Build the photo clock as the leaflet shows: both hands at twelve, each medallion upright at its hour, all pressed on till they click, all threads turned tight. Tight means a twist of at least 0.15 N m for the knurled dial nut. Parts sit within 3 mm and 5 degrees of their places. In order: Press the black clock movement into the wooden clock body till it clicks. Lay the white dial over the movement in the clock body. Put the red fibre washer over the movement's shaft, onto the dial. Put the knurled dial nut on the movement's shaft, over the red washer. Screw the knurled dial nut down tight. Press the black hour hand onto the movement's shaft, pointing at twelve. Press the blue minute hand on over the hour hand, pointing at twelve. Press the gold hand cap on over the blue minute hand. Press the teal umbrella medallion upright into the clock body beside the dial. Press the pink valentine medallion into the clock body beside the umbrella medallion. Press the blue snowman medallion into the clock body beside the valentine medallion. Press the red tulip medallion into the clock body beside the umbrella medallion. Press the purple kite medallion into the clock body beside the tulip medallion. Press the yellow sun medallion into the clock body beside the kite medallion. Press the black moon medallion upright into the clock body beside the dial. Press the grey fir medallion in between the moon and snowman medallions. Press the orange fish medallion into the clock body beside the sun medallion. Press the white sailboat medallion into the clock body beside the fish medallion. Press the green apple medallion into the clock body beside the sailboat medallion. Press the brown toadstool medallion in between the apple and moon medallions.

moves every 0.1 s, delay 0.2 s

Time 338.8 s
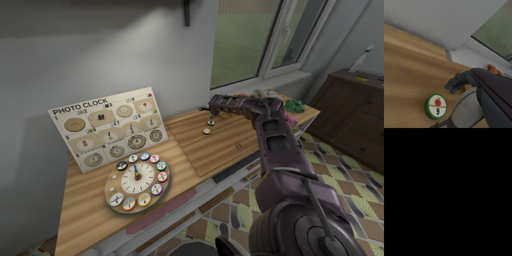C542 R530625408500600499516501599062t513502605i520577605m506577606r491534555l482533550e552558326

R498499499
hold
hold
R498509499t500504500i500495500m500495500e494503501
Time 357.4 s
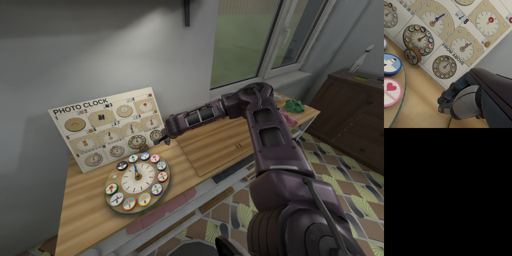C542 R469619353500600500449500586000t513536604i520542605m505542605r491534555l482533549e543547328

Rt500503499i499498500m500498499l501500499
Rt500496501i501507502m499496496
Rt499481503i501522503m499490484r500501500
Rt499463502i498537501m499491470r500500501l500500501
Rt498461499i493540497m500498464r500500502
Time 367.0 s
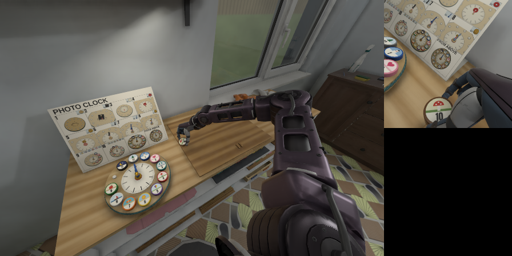C542 R490619359472593476437501578032t517501605i516554605m505538552r491536547l482535543e570551319

R532514503494523518500
R521522500496516512500
R509525500498508506500t499521499i503482493
R503523499
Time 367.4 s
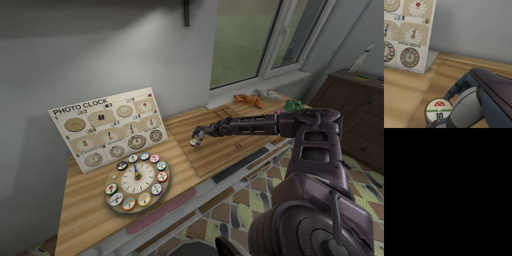C542 R502624361443580481466498594031t518502605i513554605m506538552r491536547l482535543e581558311

R499515499t497521499
hold
hold
hold
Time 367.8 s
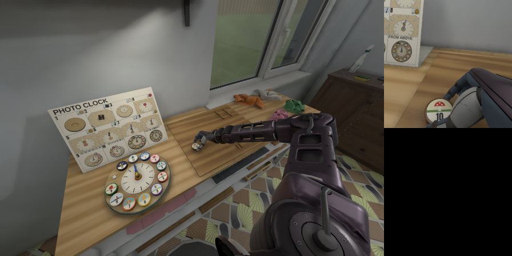C542 R503631361441579482468499595031t516502605i513554605m506538552r491536547l482535543e580560312

hold
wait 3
Rt498521499i503481493
hold
hold
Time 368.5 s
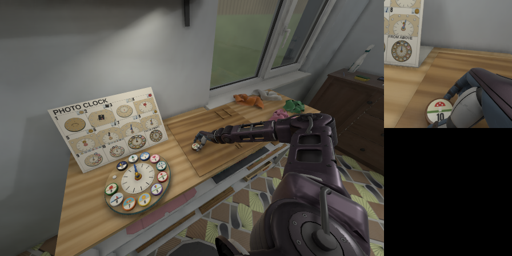C542 R503630361441579482468499595031t515502605i513554605m506538552r491536547l482535543e580560312

R498505498
R498509498
R499508498
hold
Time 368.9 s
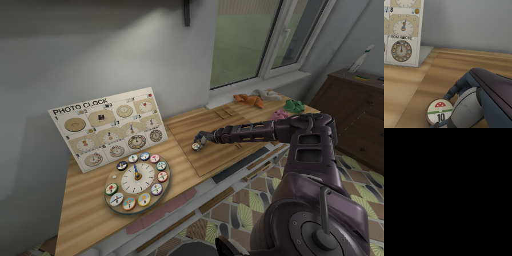C542 R503632361441579482468499595031t513502605i513554605m506538552r491536547l482535543e580562312

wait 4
Rt500511500i502490497
Rt500499500i500499500
Rt500498500i500502500
Rt500496500i500504500
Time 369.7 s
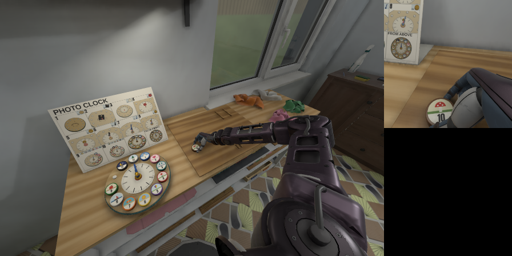C542 R503633361441579482468499595034t513500604i513555605m506538552r491536547l482535543e580562312

Rt500491499i500517500m500500502r500500501l500500501
R498499499t500490499i500524500m500499505r500499504l500500503
Rt500495499i500519500r500499503l500499503
Rt500502501m500500505r500499505l501498505
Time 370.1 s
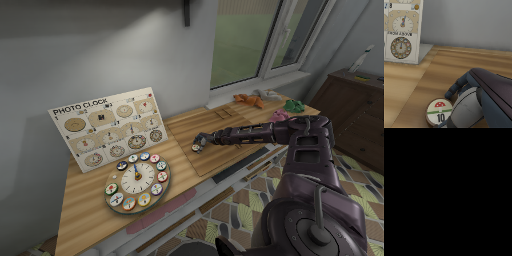C542 R503633361441579482468499595049t513492604i512570606m506537554r491536548l481535544e580562312

Rt500506501i500502500m500500505r500500503l501498503
Rt500509501m500500505r500501503l500500502
Rr500500502l500500501
R499499499l500500501
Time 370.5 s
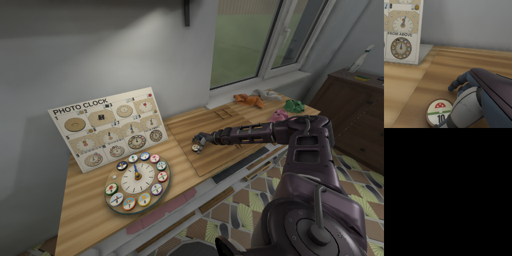C542 R503633361441579482468499595049t513496605i512579606m506537561r491535553l482533548e580562312

Rl501499502
Rr500499501l500500501
R499495499l500500501
R499487498501499500500
